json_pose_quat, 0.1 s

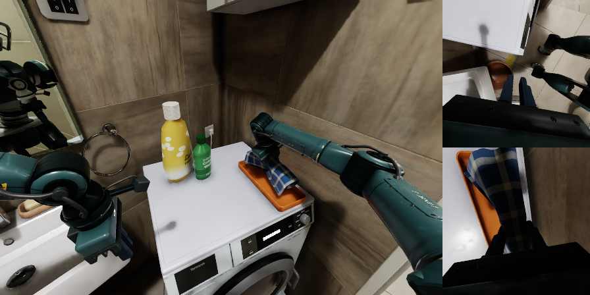R 608 -398 959, 13 -40 -90, 18 -89 42, 43. L 377 102 1000, 3 -14 -99, -99 -14 -1, 14. Base. Camera 116 -27 1371, 82 -26 -51, -30 -95 0
{"right": {"position": [0.608, -0.398, 0.959], "rotation": [0.213, 0.971, 0.102, 0.047], "gripper": 0.043}, "left": {"position": [0.377, 0.102, 1.000], "rotation": [0.043, 0.752, -0.656, 0.058], "gripper": 0.014}, "base": [0.000, 0.000, 0.000]}

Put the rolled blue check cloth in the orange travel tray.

{"right": {"position": [0.617, -0.431, 0.947], "rotation": [0.293, 0.951, 0.080, 0.056], "gripper": 0.040}}
